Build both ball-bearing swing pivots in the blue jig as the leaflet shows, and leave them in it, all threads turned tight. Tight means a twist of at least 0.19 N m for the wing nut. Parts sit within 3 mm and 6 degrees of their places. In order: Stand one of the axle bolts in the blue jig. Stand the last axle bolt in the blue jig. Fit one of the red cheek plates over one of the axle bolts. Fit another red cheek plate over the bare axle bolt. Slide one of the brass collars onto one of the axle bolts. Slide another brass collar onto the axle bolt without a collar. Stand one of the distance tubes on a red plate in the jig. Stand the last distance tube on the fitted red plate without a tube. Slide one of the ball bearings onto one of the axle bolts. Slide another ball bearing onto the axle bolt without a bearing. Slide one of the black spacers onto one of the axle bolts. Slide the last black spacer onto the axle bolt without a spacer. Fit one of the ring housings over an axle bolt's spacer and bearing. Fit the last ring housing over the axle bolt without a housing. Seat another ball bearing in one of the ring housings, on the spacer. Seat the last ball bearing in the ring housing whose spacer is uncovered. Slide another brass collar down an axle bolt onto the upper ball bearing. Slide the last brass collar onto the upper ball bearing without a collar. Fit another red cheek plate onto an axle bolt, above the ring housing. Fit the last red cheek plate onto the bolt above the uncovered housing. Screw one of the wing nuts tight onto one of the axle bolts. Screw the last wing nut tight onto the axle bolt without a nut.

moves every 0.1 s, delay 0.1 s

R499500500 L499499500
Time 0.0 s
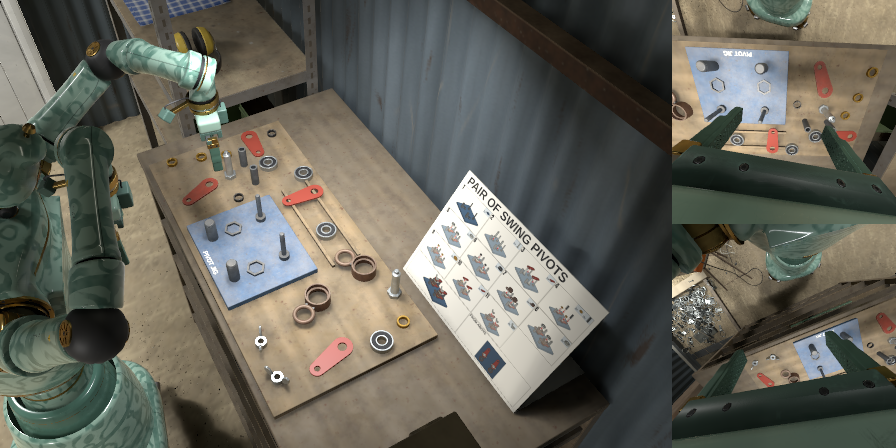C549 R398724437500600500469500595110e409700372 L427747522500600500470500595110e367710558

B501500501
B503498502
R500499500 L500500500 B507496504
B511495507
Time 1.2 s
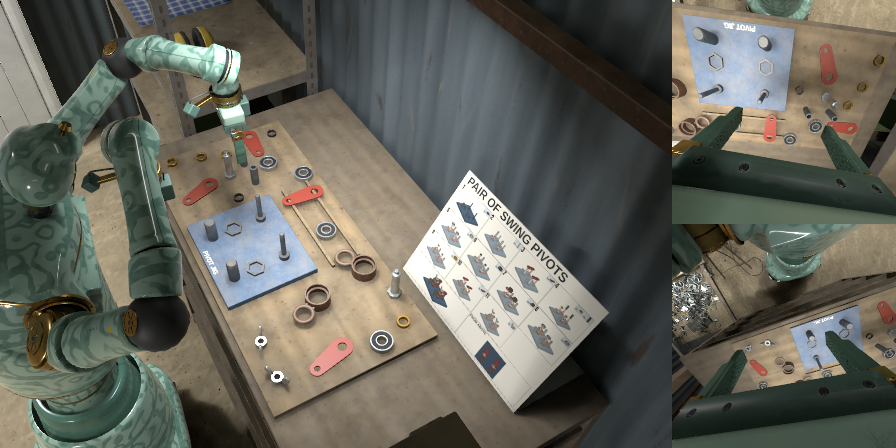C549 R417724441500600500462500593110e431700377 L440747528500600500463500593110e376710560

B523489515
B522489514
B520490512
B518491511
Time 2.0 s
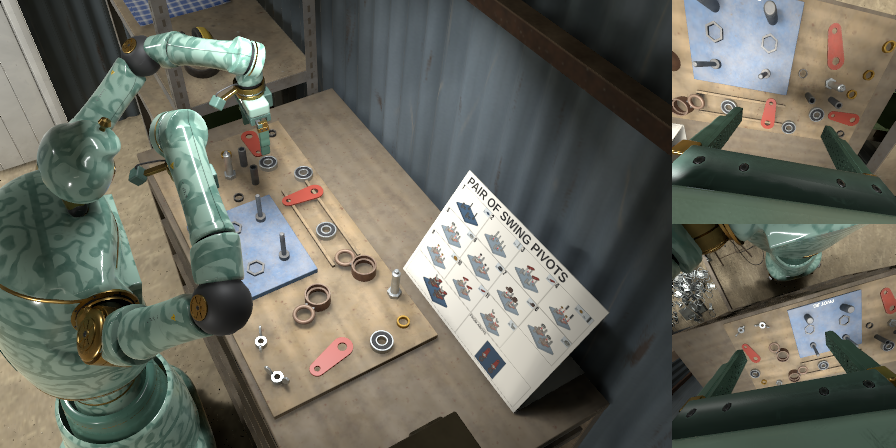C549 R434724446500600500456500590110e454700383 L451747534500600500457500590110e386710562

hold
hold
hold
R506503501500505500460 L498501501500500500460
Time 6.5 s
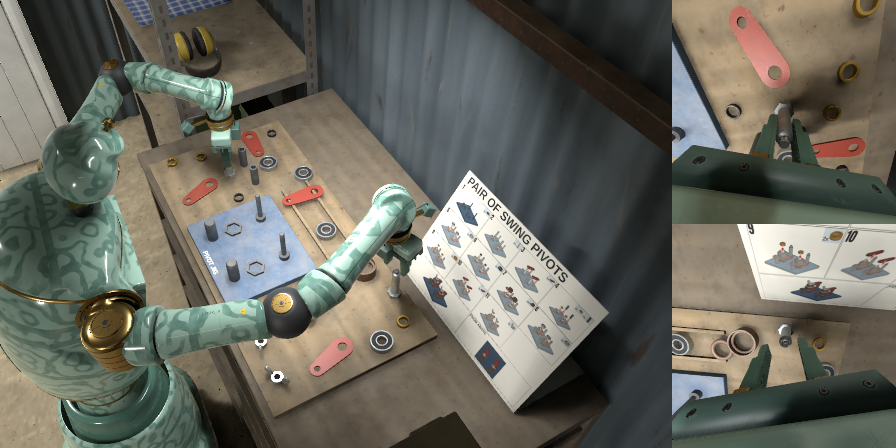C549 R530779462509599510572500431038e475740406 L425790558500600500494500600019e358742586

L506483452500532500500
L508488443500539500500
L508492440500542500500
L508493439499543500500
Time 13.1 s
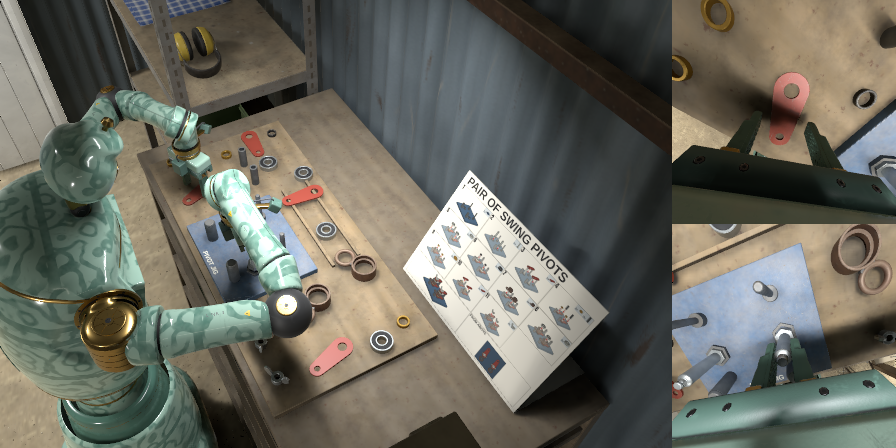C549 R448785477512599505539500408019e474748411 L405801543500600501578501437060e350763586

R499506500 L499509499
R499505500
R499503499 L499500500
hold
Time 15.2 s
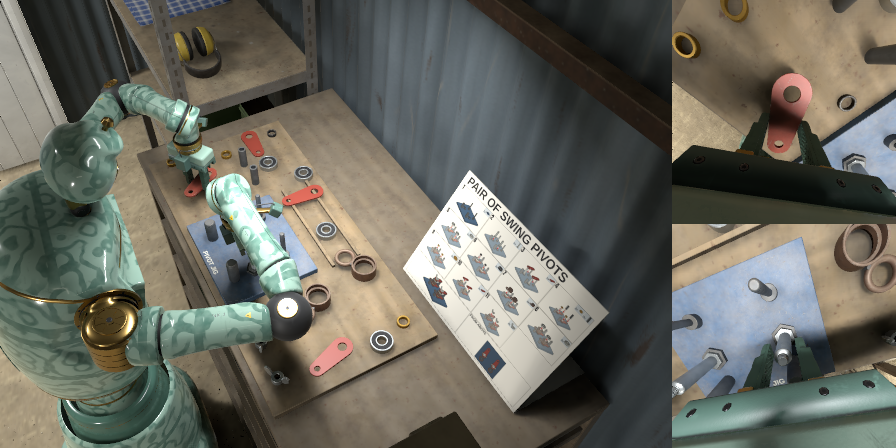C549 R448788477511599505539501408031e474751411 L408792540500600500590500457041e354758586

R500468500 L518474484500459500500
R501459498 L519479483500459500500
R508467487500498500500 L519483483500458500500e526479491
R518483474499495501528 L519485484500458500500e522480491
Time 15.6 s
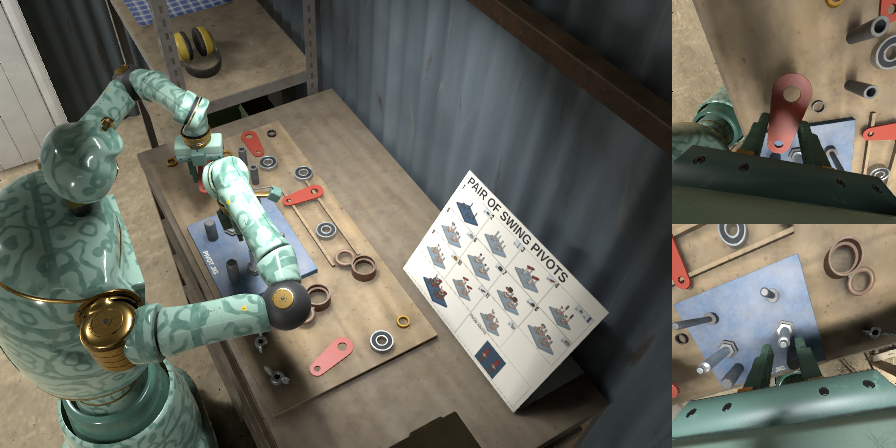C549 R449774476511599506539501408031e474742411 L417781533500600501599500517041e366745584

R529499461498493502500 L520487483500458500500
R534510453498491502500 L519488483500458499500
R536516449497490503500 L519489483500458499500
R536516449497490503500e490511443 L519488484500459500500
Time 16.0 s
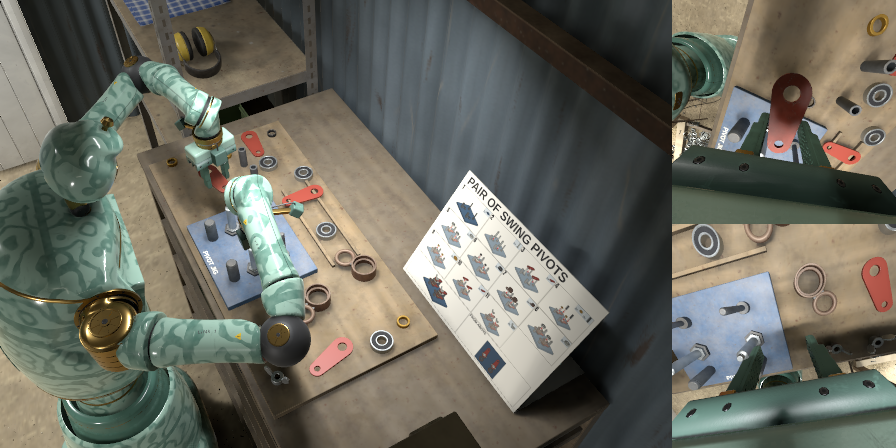C549 R462775459508600504549500413059e474740392 L425776526500600500570500572041e376735579

R536516450498491502500 L519489484500459500500
R537516450498491502500 L519489484500458499500
R537516450498491502500 L518490483500458499500
R535517451498491502500 L518492484500459500500
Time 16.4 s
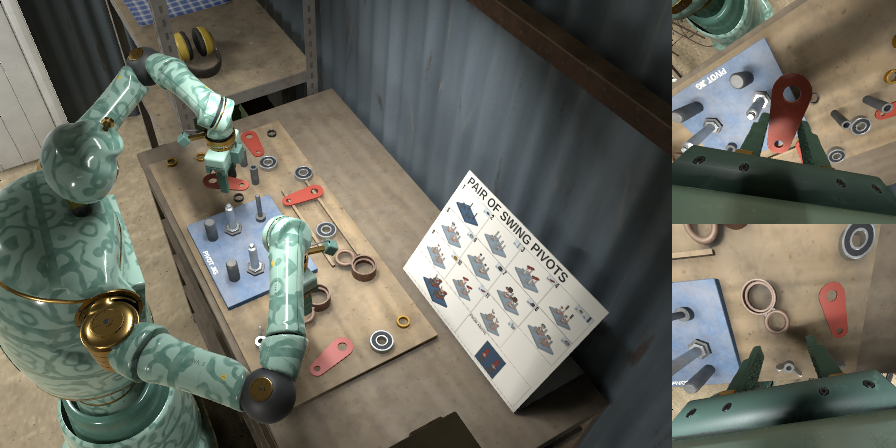C549 R478782438503600503561500421059e469744368 L434772520500600501514499599041e383724572

R532522455498491502500 L518498484500460500500e515485482
R527527462498493502500 L517504485500463499500
R517526477499496501500 L511510490500474499500
R507520490499498500500 L505512496500487500500
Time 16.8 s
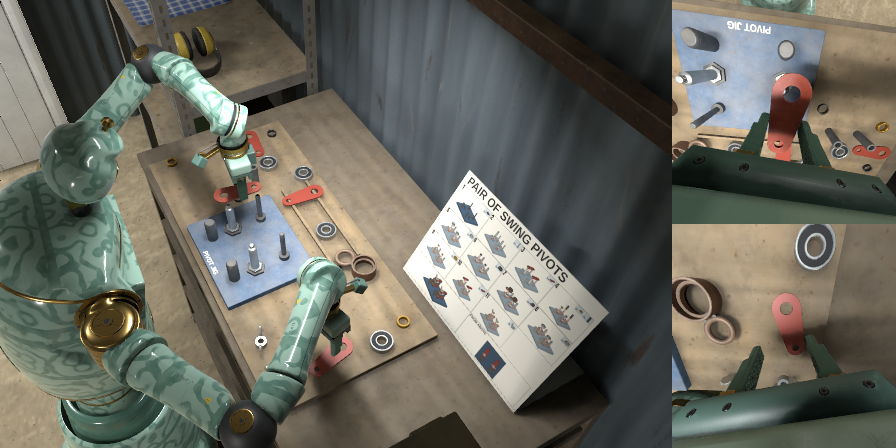C549 R491792420499600501570501429059e461747355 L441772513500600501459499591041e389717564

R502510498 L501508499
R500503500 L499503500
hold
hold
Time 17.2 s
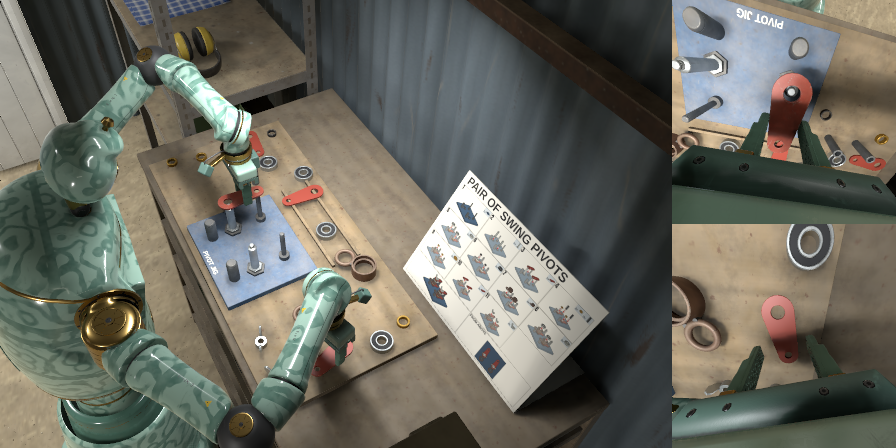C549 R492796419499600500571501429059e460749354 L442775513500600501453499588041e391717563

hold
hold
R499508500 L500503500
R499517500 L500508500500500499500
R500520500 L500511500
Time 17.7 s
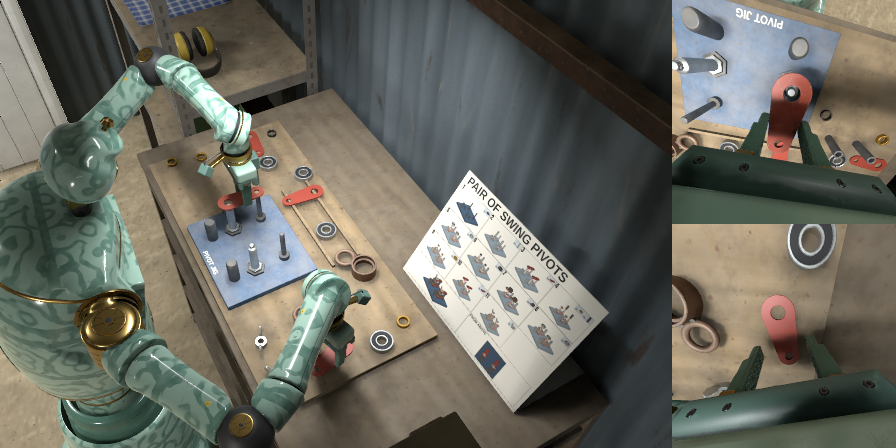C549 R492799419499600500571500429059e460749354 L442777513500600501453499588041e391718563

R500516500 L499512500
R499509500 L499516500
R499503500501500499460 L499519500
R499500499501500500460 L499522500
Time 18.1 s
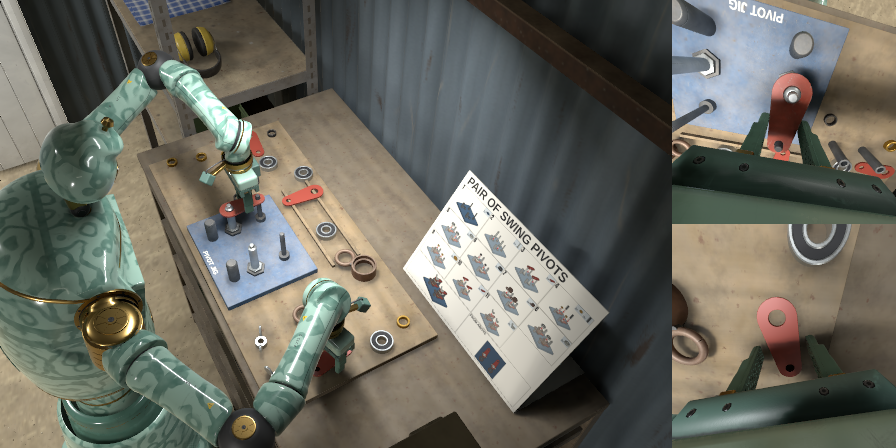C549 R492804419500600500571500429058e460752353 L442783513500600501453500588041e392721564

R499500499500500500460 L499524500
R500500500500500500490 L500524500
R500500500500500500490 L499521499
R500500500500500500490 L499515499
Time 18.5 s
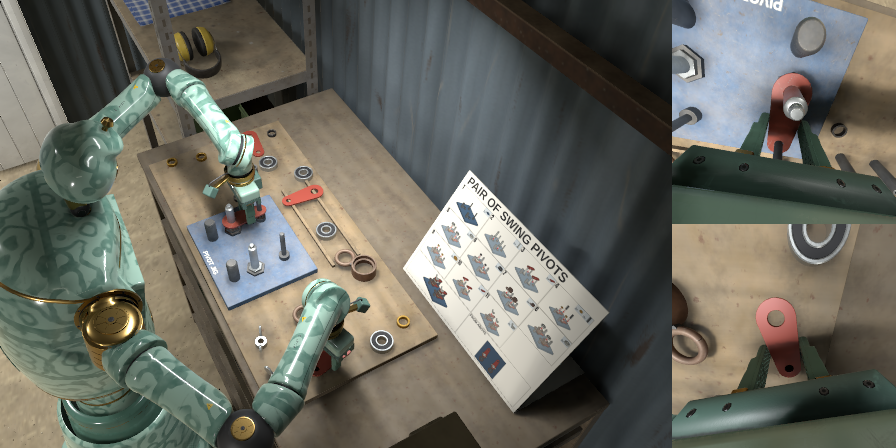C549 R492804419500600501571501429041e460752353 L442794513500600501453499588041e394727566

L499509500
hold
hold
R499492501500499500500 L500501500500500500513
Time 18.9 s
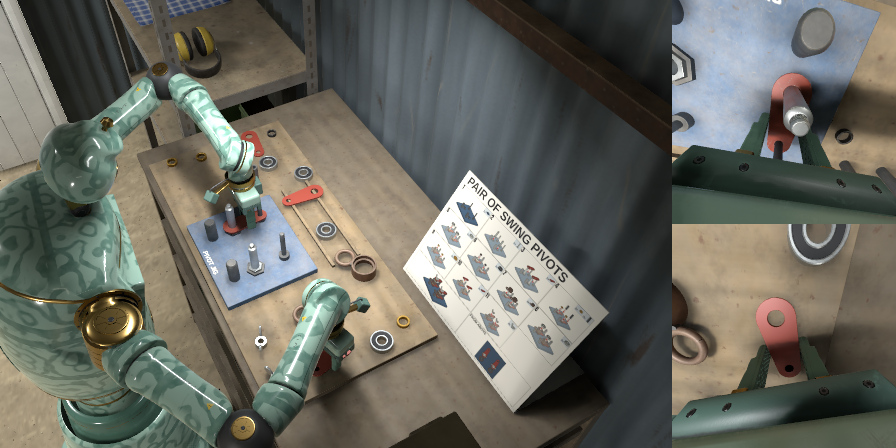C549 R492804419500600501571500429041e460752353 L442797513501600501453500588041e395730566

R497485504500495500500
R492477514500483500500 L499500500
R487472523500470500500 L499498500
R484474530500462500500 L499493501
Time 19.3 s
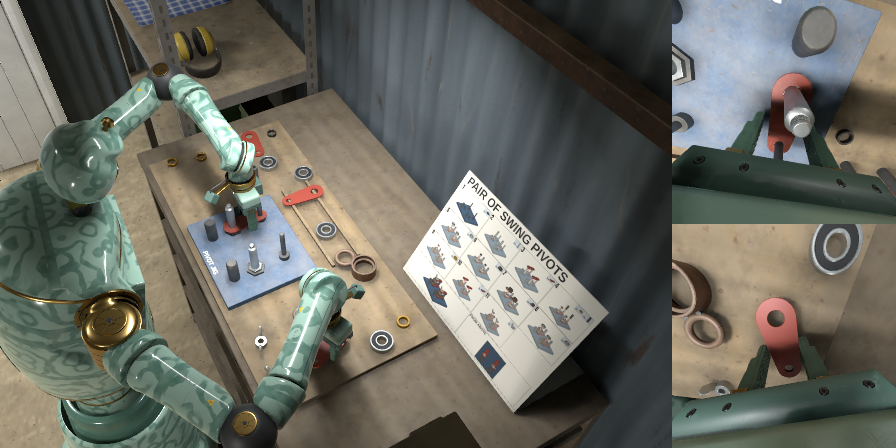C549 R490798423500600500582500443041e461750355 L442797513501600501453500588054e395730566

R482479533500458500500 L497488504
R482481533500457500500 L491483513500501500500
R481481533500457500500 L485482524500502500494
R481481533500457501500 L478488535500503500500
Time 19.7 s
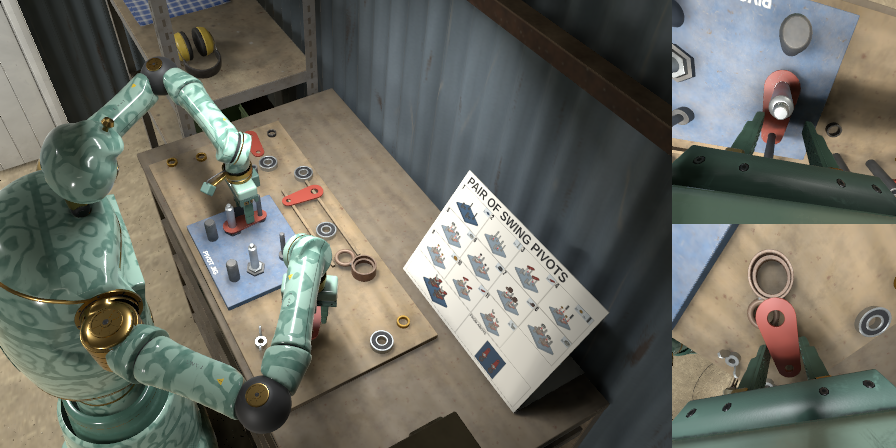C549 R483789436500600500600500502041e467744364 L440792517501600501454500589054e392728568

R481481533500457501500 L474496542500503501500
R482481533501458500500 L473501545500503501500
R482482533501458500500 L473504545500503500500
R482482533500457500500 L472505545500503500500
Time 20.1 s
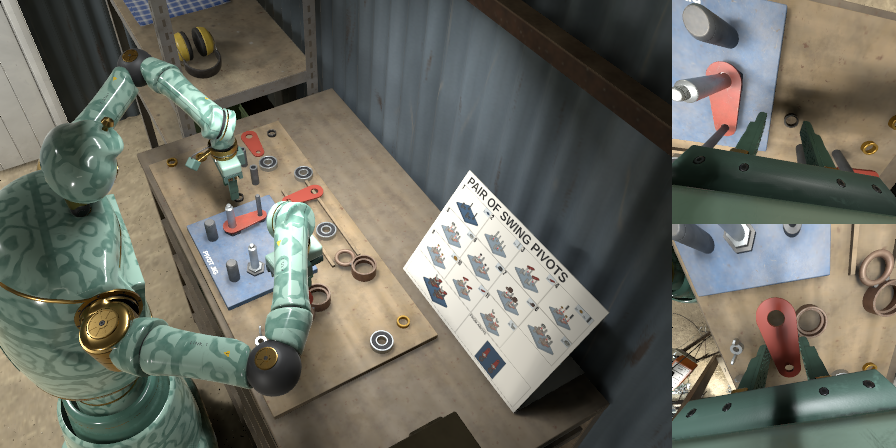C549 R475781451500600500579500561041e471737377 L429791534501600500458500591048e375729578

R482481533500457500500 L472505545500504501500
R482481533501457501500 L472505545501504501500
R482482533501457501500 L472505545501503501500
R482485533500457500500 L472505545501503501500
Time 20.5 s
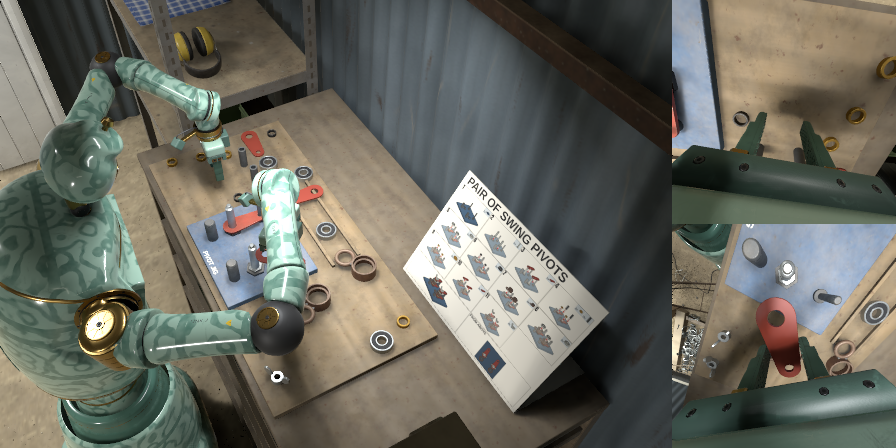C549 R467773465499600500526500597041e472729391 L417793554501600500463500593048e354736585

R482489532500458500500 L473505545501503500500
R483498530501461500500 L475505542501503500500
R485507527501465500500 L478504536500503501500
R490514517500477500500 L484502525500502501500
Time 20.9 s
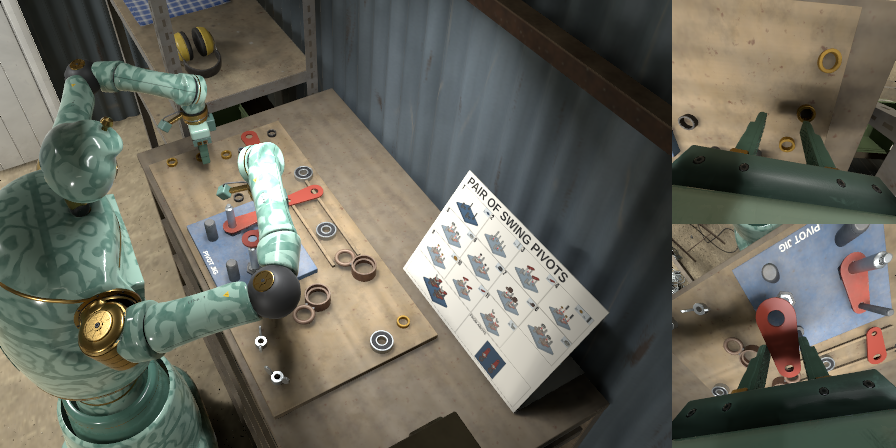C549 R459771478500600500466500594041e471723405 L406795572501600500467500595048e336742586

R496514507500490500500 L490501516
R499509501501497500500 L496500507
hold
hold
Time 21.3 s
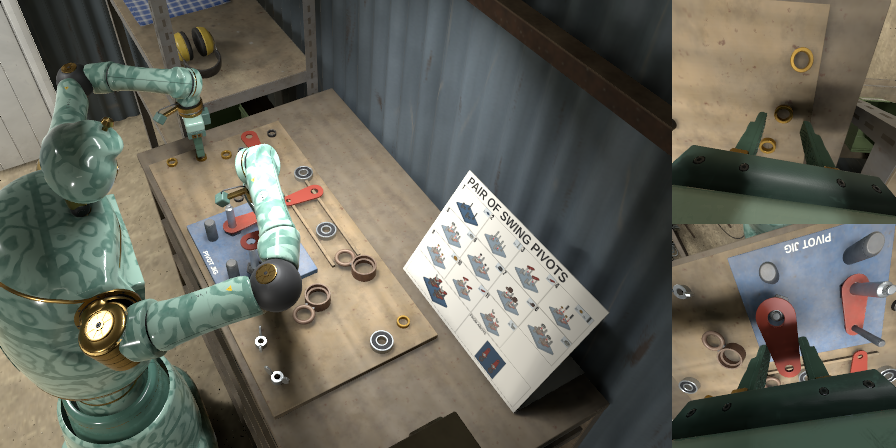C549 R457776482500600500452500588041e471725410 L402796578500600499468500595048e331744586

L499500500
R499500499 L499501500
R500504499 L500508500
R500508499 L500516499
R500511500 L500519500
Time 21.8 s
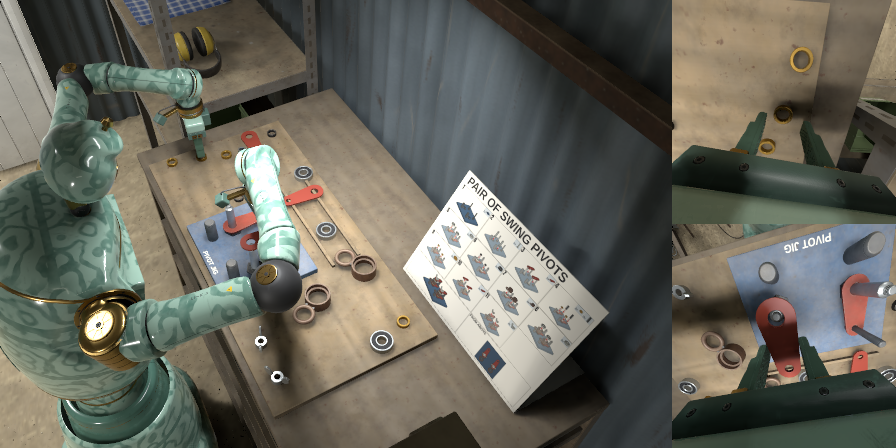C549 R457777482500600500452500588041e471726410 L402797578500600500468500595048e331744586

R499512500 L500516500
R499515499e504514499 L500509499
R499519499 L499503499501500500460
R499523499 L500500500501500500460
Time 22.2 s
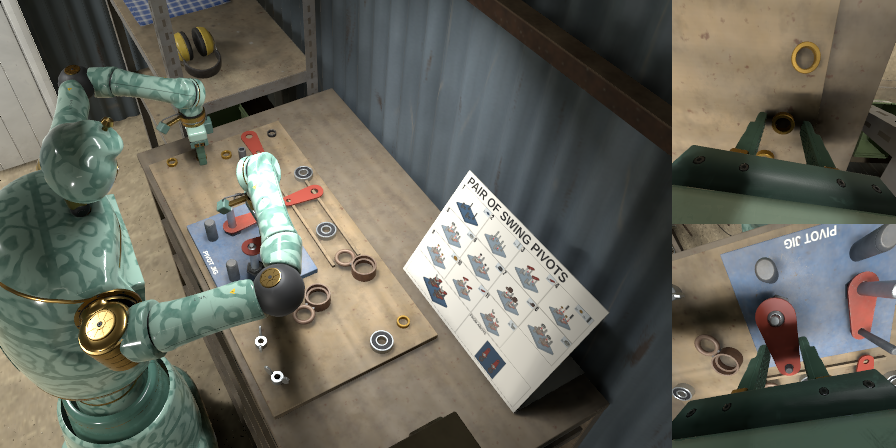C549 R457782482500600500452500588041e472730410 L403804578500600500469500595048e331746586

R499524500 L500499500500500499471
R499523499
R499521499
R499515499
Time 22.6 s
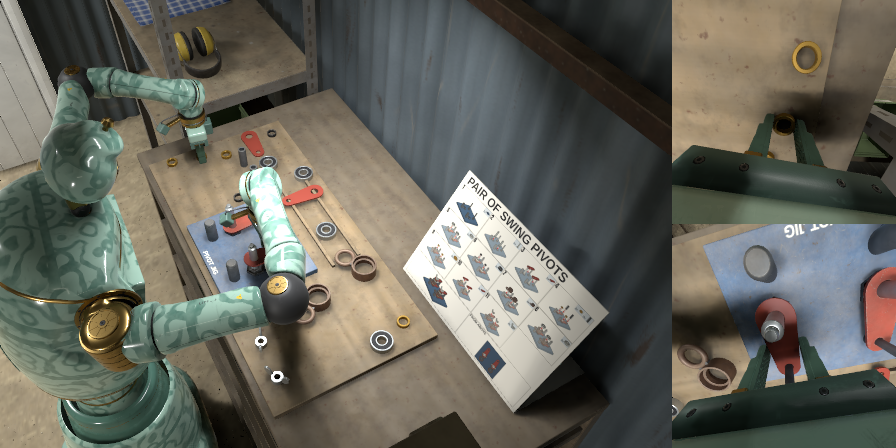C549 R457793482500600500452500588041e474736410 L403804578500600500469500595029e331746586

R499509499
R499504500
hold
hold
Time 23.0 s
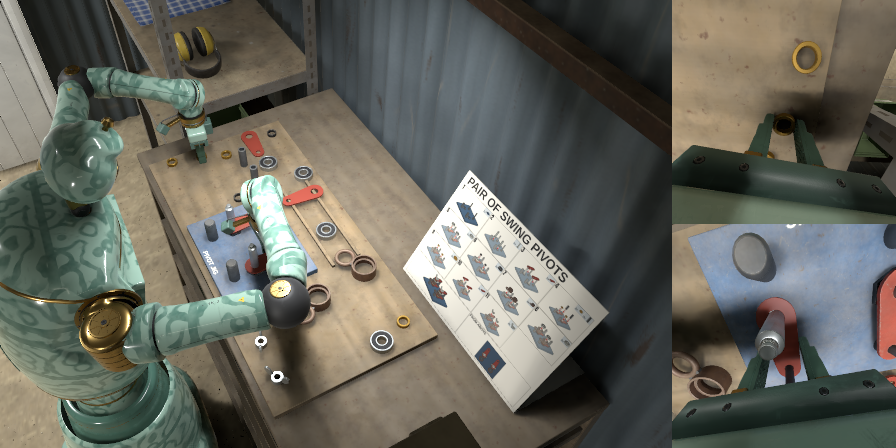C549 R457798482500600500452500588041e474739410 L403804578500600500469500595029e331746586

R499501499500500500513 L500496500
R499500499 L500492498
L502486494
R500497500 L504482488
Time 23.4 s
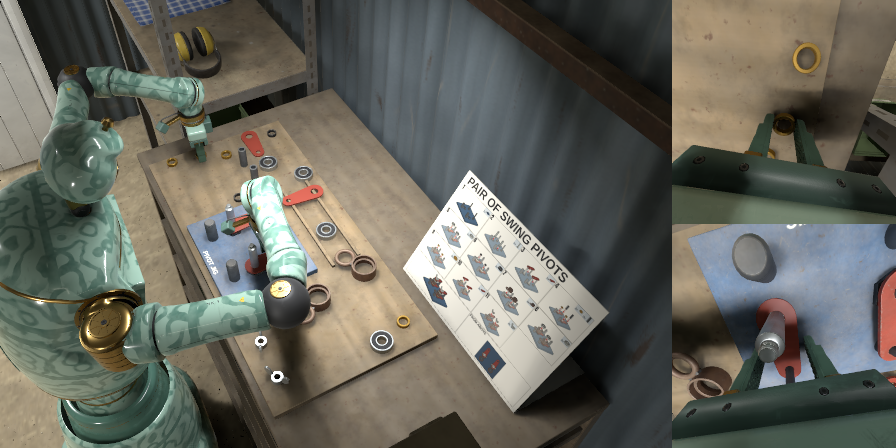C549 R457798482500600500452500588054e474739410 L403802577500600500468500595029e331746586

R500491500 L508481480
R500483500 L511481473
R501469499500501500500 L513482468
R504458497500504500500 L514484466
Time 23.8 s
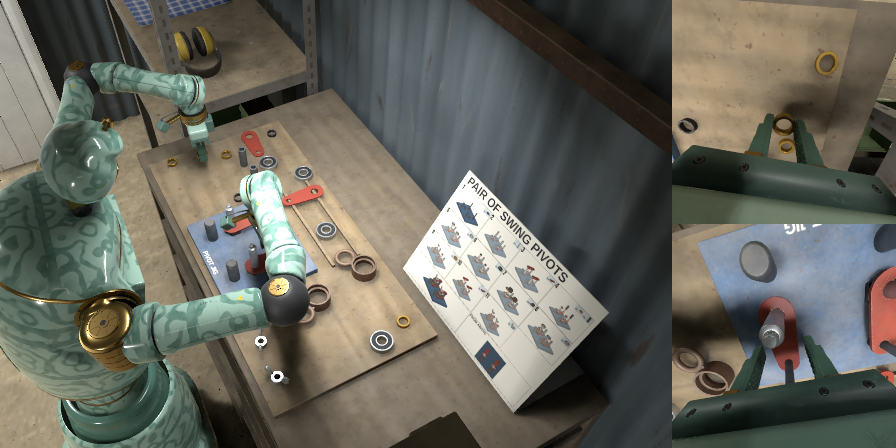C549 R457793482500600500452500588054e474737410 L407794568500600501468500595029e336743586

R513454493500510500500 L514485465
R521457488500517500500 L514485465
R531466482500525500500 L514485465e530481496
R539477478500531500494 L514485465
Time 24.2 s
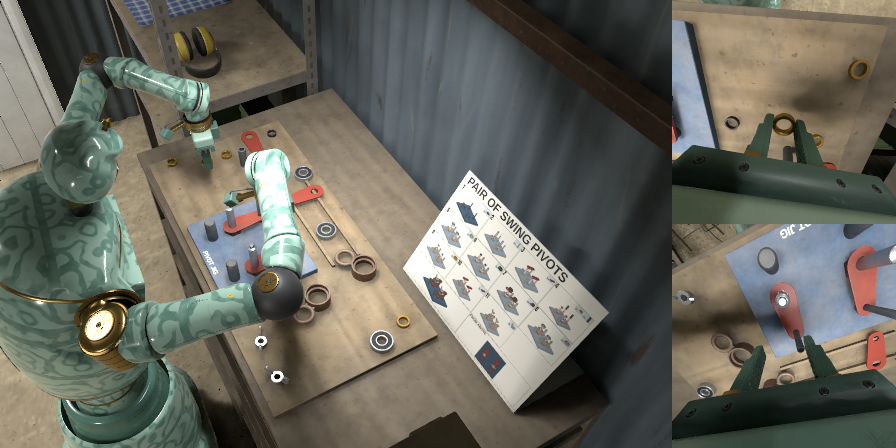C549 R464774478500600501470499595054e472726406 L413787553500600501468499595029e347737586

R546487475499536500500 L514485465
R550495472499540500500 L515486465
R552502471500542500500 L515486465
R552508471500542500500e503514484 L514485465
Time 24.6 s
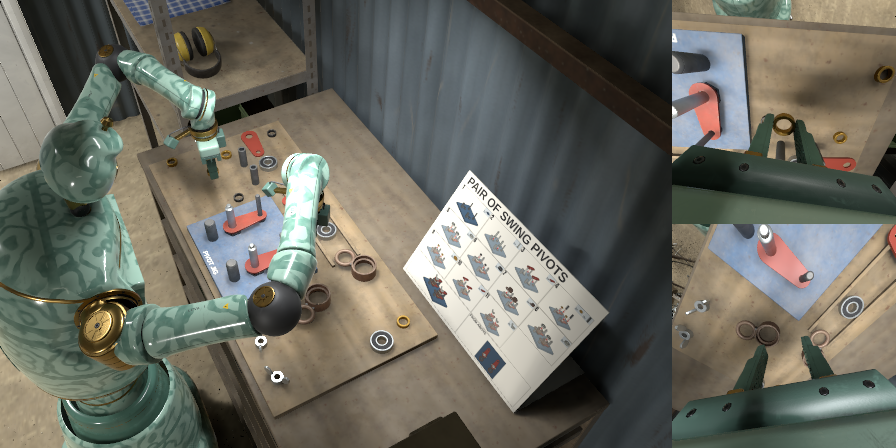C549 R485769467499600500525500597048e471724397 L420781538500600501468499595029e361729583

R552512472500541499500 L514485465
R552514472499541499500 L514485466
R551516472499541499500 L514486466
R551519472499540499500 L514486465
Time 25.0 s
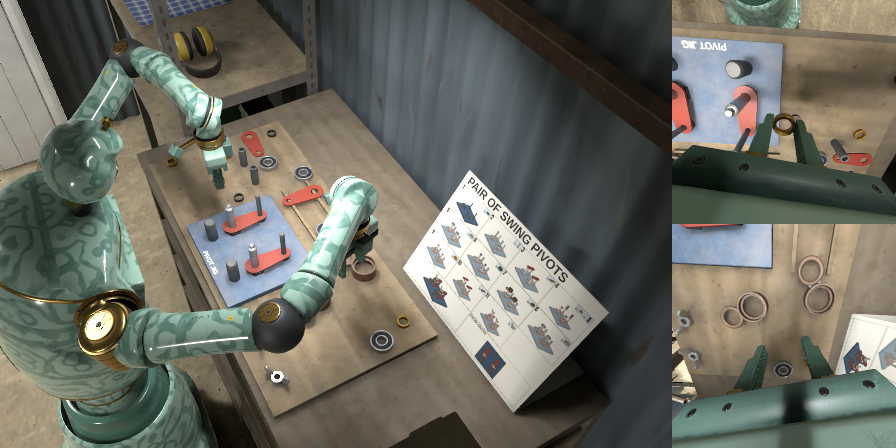C549 R508774456499600500576501564048e472729393 L426775524500600501468499595029e374721576

R549523473500538499500 L513489467
R546526475500536499500 L512493471
R537531480499530498500 L509500479
R527533486499522498500 L505507487
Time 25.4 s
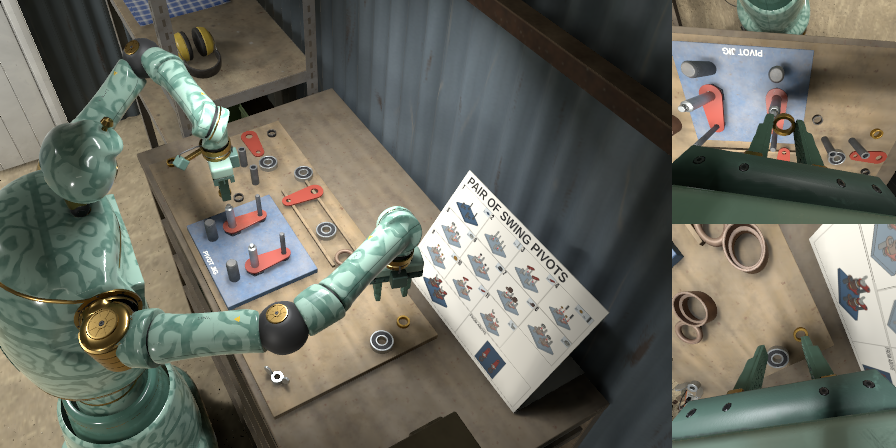C549 R528785444498600501599501514048e474736395 L432771510500600501468499595029e385714566

R516528493500512499500 L502509494
R507521497500505499500 L500507498
R501511499 L499504499
R500503500
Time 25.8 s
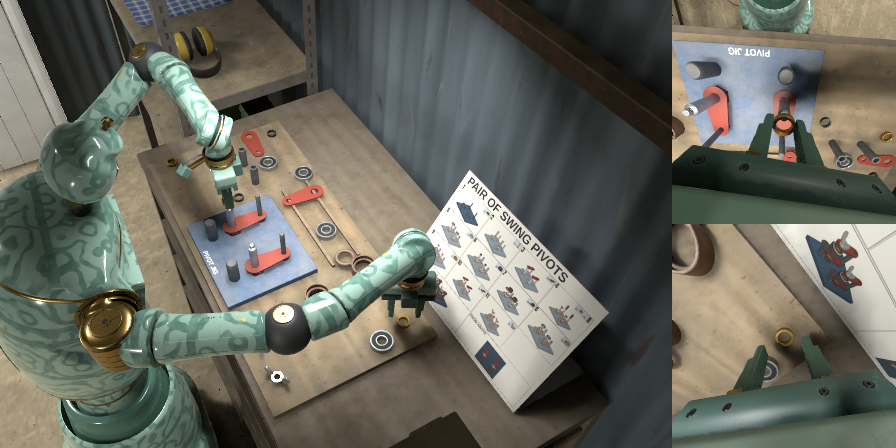C549 R534796441499600500600501497048e475743399 L433775508501600500468500595029e388715564

L499500500
hold
hold
hold
R499508499 L499504499
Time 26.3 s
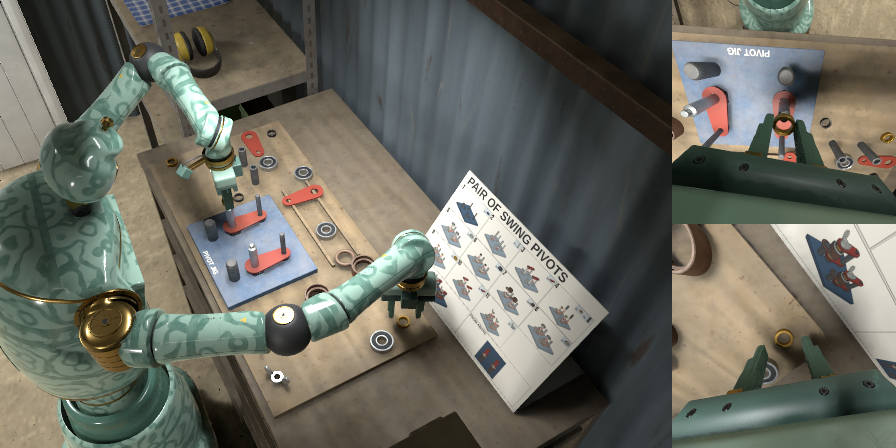C549 R534796442500600500600500498048e475743399 L433775508501600500468500595029e389716565

R499517499 L498510499
R499519500 L499515500
R499516500 L499518500
R499509500 L499523500
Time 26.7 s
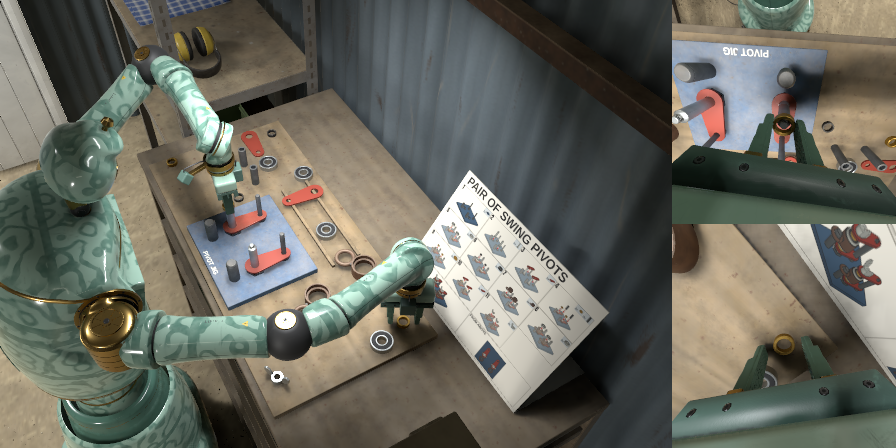C549 R534803441500600500600500498048e475746398 L433780508500600501468500595029e389718565

R499503500500500500460 L499528500
R499500500500500500460 L499528500
R500499500500500500460 L499525499
R500499499500500500490 L499517499
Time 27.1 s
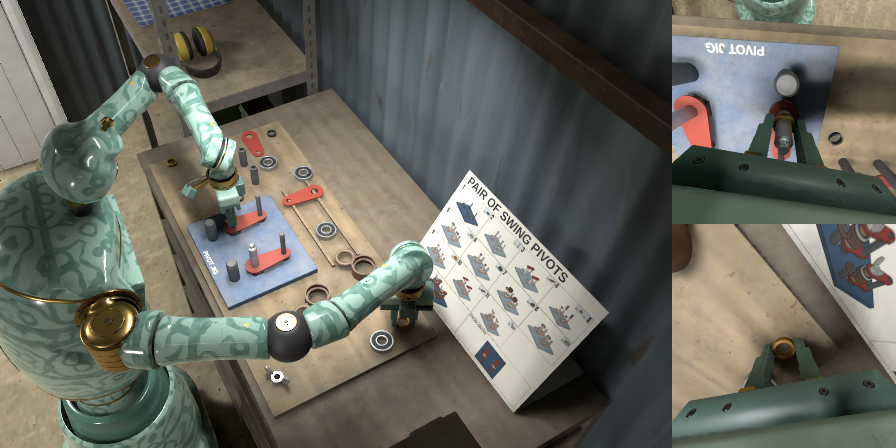C549 R534804441500600500600500498029e475748398 L433792508500600501468500595029e392725566

R499499500500500500490 L499510500
R499499500500500500490
hold
L499500500
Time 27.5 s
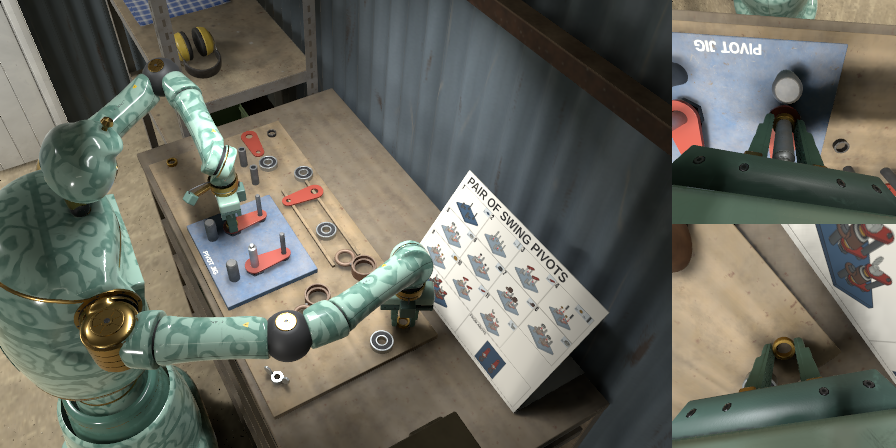C549 R534804441500600500600500498029e475748398 L433796508501600501468500595029e393728567

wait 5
R499498500
hold
hold
hold
R498493500500501500500 L499500500500500500513
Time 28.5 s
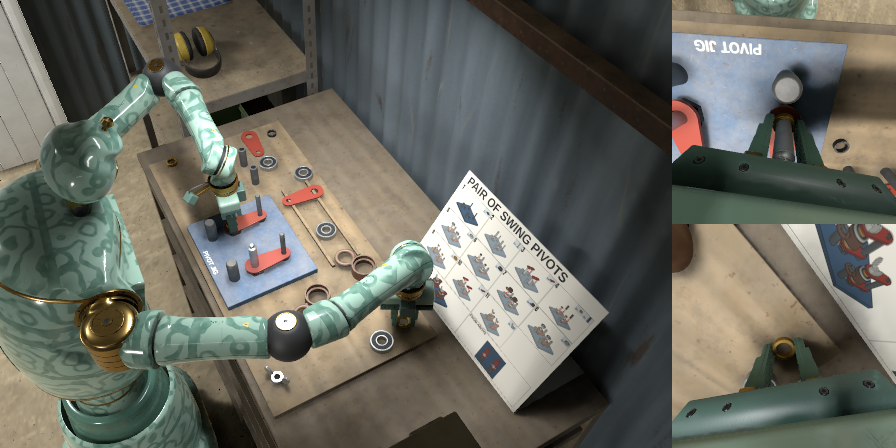C549 R534804441500600500600500498029e475747398 L433796508501600501468500595029e393728567

R494486502500503500500
R482478507500508500500
R469475513500514500500 L499498499
R458477517500519500500 L499491499
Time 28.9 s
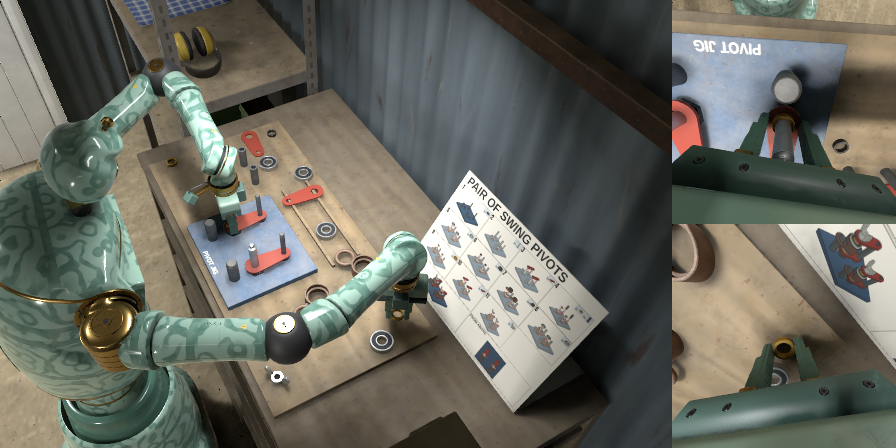C549 R529797444500600500599500489029e475745396 L433796508500600501468500595042e393728567

R451480520500522500500 L500482500
R448482522500524501500e498500488 L500469500e494484498
R448483522500525501500 L500459500
R448483522500525501500 L500456502
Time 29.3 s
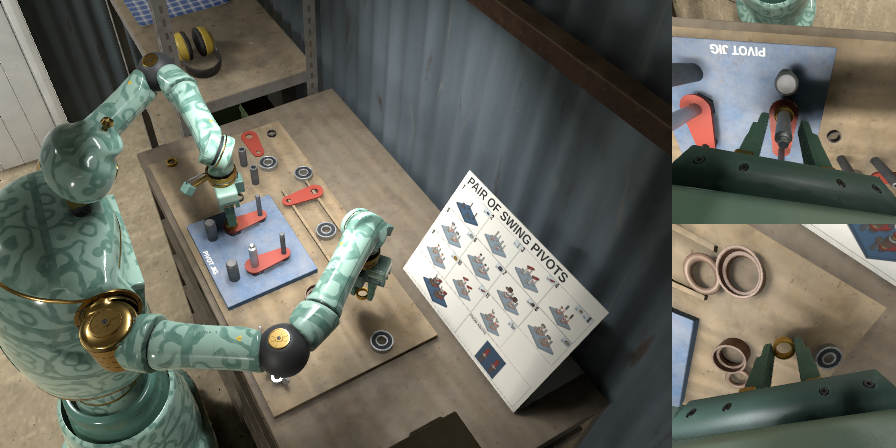C549 R508789452501600500591499458029e474742388 L433786508501600500468500595042e391724566

R448482522500524501500 L501460507
R448483522500524501500 L504475522
R448483523500524501500 L509490539500500501497
R448483523500524501500 L512502551
